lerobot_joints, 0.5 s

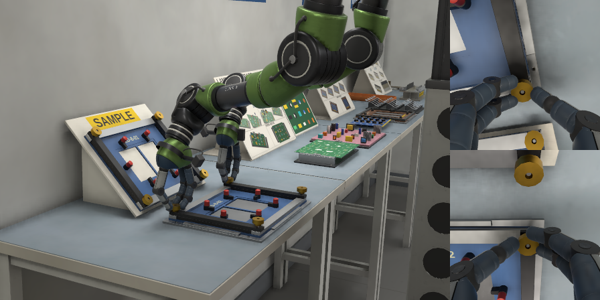R joints -5 5 70 41 -78 80, 465 -114 40, 0 0 -100, 9 -100 0, 12, tips 0 -15 144, 12 10 145, -12 19 147. L joints -19 3 72 -41 -79 -79, 463 163 39, 0 -1 -100, 30 95 -1, 13, tips 0 15 144, 12 -16 146, -12 -15 145. Torso joints 825. Base. Camera -227 1308 468, 43 -88 -22, -89 -45 3
{"right_j1.pos": -5.3, "right_j2.pos": 5.0, "right_j3.pos": 69.8, "right_j4.pos": 41.1, "right_j5.pos": -78.1, "right_j6.pos": 80.1, "right_grip.pos": 10, "right_thumb_x.pos": 0.0, "right_thumb_y.pos": -14.8, "right_thumb_z.pos": 143.9, "right_index_x.pos": 11.5, "right_index_y.pos": 10.0, "right_index_z.pos": 144.9, "right_middle_x.pos": -11.5, "right_middle_y.pos": 19.0, "right_middle_z.pos": 146.6, "left_j1.pos": -19.0, "left_j2.pos": 3.4, "left_j3.pos": 71.6, "left_j4.pos": -40.5, "left_j5.pos": -79.3, "left_j6.pos": -78.9, "left_grip.pos": 10, "left_thumb_x.pos": 0.0, "left_thumb_y.pos": 14.7, "left_thumb_z.pos": 144.0, "left_index_x.pos": 11.5, "left_index_y.pos": -16.4, "left_index_z.pos": 146.4, "left_middle_x.pos": -11.5, "left_middle_y.pos": -14.6, "left_middle_z.pos": 145.3, "t1.pos": 825.4, "forward.pos": 0.0, "left.pos": 0.0, "turn_left.pos": 0.0}

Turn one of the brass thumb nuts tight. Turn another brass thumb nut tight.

{"right_j1.pos": -6.6, "right_j2.pos": 10.6, "right_j3.pos": 62.8, "right_j4.pos": 33.7, "right_j5.pos": -95.7, "right_j6.pos": 55.7, "right_grip.pos": 23, "right_thumb_x.pos": 0.0, "right_thumb_y.pos": -25.0, "right_thumb_z.pos": 145.3, "right_index_x.pos": 11.5, "right_index_y.pos": 23.7, "right_index_z.pos": 146.3, "right_middle_x.pos": -11.5, "right_middle_y.pos": 24.4, "right_middle_z.pos": 146.8, "left_j1.pos": -19.1, "left_j2.pos": 3.3, "left_j3.pos": 71.7, "left_j4.pos": -40.5, "left_j5.pos": -79.6, "left_j6.pos": -78.7, "left_grip.pos": 0, "left_thumb_x.pos": 0.0, "left_thumb_y.pos": -8.5, "left_thumb_z.pos": 132.8, "left_index_x.pos": 11.5, "left_index_y.pos": 5.7, "left_index_z.pos": 136.5, "left_middle_x.pos": -11.5, "left_middle_y.pos": 0.8, "left_middle_z.pos": 138.5, "t1.pos": 825.4, "forward.pos": 0.1, "left.pos": 0.0, "turn_left.pos": 0.0}
